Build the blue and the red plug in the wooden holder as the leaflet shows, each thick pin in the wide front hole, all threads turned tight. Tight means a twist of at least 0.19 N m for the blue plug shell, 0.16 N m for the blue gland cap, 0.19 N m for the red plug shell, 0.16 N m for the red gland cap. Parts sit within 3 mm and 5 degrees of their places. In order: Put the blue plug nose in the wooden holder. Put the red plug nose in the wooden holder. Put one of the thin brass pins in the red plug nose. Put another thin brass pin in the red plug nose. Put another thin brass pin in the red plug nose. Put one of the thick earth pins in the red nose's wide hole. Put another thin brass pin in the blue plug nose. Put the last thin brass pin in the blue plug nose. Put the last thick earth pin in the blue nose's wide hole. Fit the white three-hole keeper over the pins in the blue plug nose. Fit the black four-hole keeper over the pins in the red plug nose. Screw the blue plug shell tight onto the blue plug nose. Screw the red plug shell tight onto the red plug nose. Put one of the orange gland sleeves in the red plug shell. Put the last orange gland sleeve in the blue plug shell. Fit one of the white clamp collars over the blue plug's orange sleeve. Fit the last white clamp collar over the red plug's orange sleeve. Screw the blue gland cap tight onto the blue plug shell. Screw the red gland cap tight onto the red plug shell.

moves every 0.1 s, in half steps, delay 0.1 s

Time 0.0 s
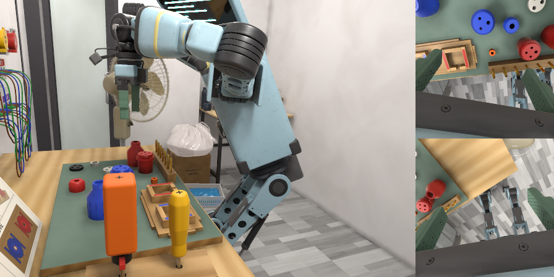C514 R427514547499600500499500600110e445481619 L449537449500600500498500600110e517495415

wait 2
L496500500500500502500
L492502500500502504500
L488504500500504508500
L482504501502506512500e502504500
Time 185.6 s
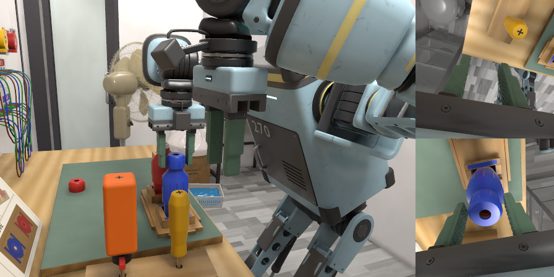C514 R484556405499600500581501559050e464503479 L507533344500600500458500591039e575507323

R500500500500394500500
R502500500500394500500
R500500500500390500500
R500500500500390500500
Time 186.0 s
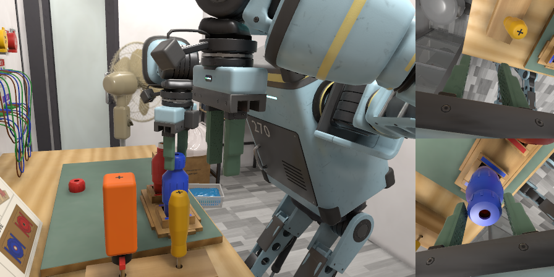C514 R484556405499600500512500599050e464506479 L507533344500600500458500591039e575507323

R500500500500400500500
R500500500500438500500
hold
hold
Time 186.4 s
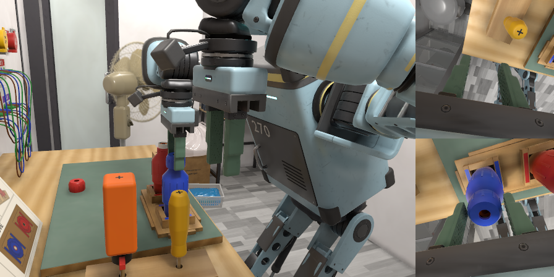C514 R484556405499600500465500594050e464508479 L507533344500600500458500591039e575507323

R500500500500500500487
hold
hold
hold
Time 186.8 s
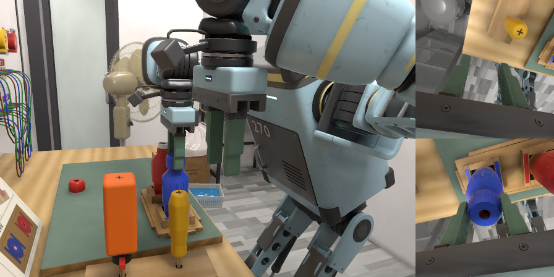C514 R484555405499600500465500594041e464508479 L507533344500600500458500591039e575507323

R500502500500502500500
R500504500500516500495e502494498
R500508500500536500500
R500508500500566500500
R500508500500592500500
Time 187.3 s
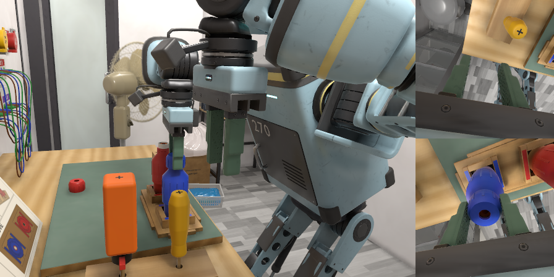C514 R484556405499600500477500597041e464506479 L507533345500600500458500591039e575507323

R500508500500602500500
R500508500500606500500
R500508500500606500500
R500508500500604500500e502486502
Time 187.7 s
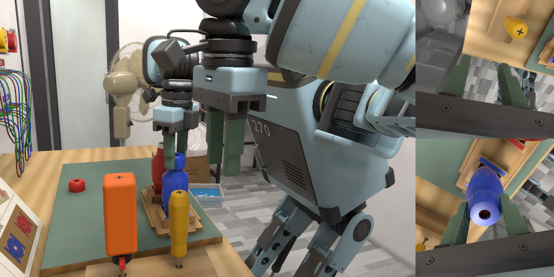C514 R484556405499600500549501587041e464505479 L507533345500600500458500591039e575507323

R500508500500604500500e504484498
R500508498500606500500
R500508498500606500500
R500506500500606500500
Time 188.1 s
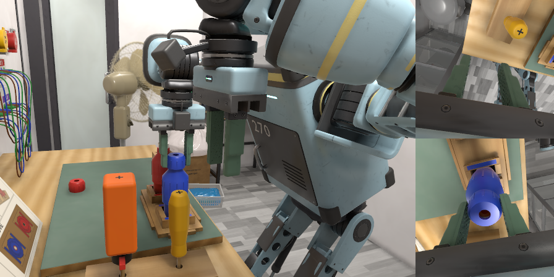C514 R484556405499600500596501527041e465502479 L507533345500600500458500591039e575507323

R500506500500606500500
R500506498500606500500
R500506498500606500500
R500506500500606500500e504484504
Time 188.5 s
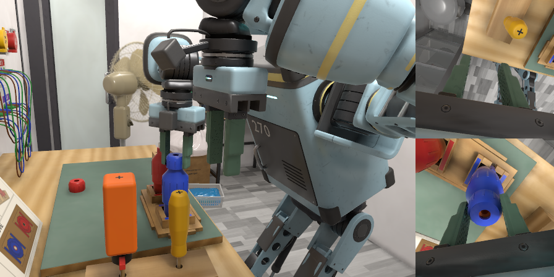C514 R484556405499600500587501450041e465499479 L507533345500600500458500591039e575507323

R500506500498608500500
R500506500500606500500
R500506498500606500500
R498506500500604500500e508478502
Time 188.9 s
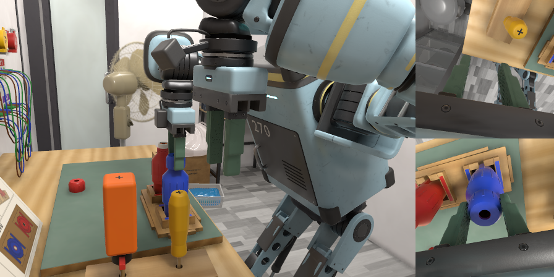C514 R484556405499600500515500401041e467494479 L507533344500600500458500591039e575507323

R498506500500604500500
R500506500500606500500
R498506500500606500500
R498506500500600500500
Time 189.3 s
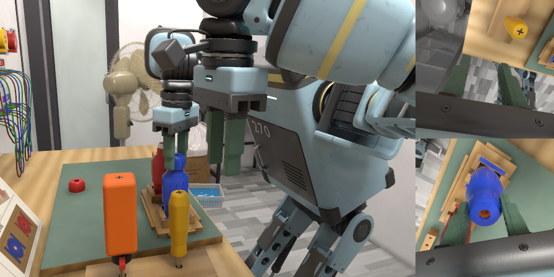C514 R484556405500600500440500420041e469489479 L507533344500600500458500591039e575507323

R500506500500562500500
hold
hold
hold
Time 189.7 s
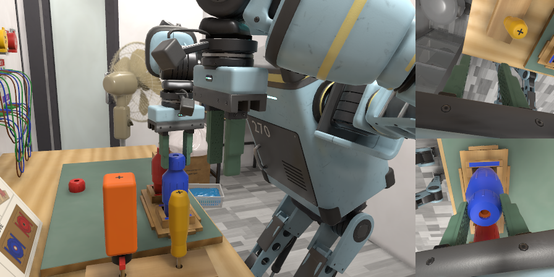C514 R484556405500600500415500447041e470488479 L507533344500600500458500591039e575507323

R498504500500500500510
R498502500500494500509
R500500500500456500500
R500498500500414500500
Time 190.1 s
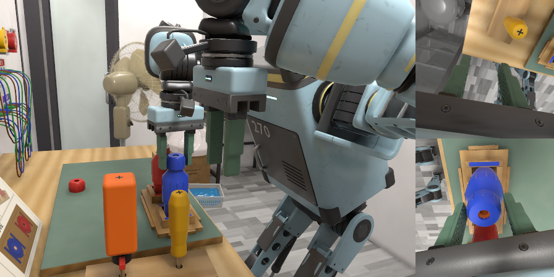C514 R484556405500600500424500435050e469489479 L507533344500600500458500591039e575507323

R500500500500396500500
R500500500500392500500
R500500500500390500500
R500500500500392500500
